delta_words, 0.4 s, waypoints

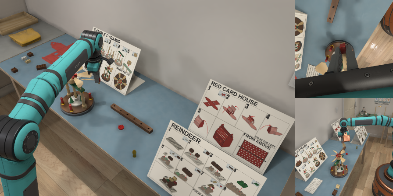R -238 815 1019, -1 100 4, -9 4 -100, 12. Base. Camera 1081, 1 68 74, 100 -1 0

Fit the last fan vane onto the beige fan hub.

R left 120 up 20 away 40 ccw 54 tipleft 1 close 12 B500500500
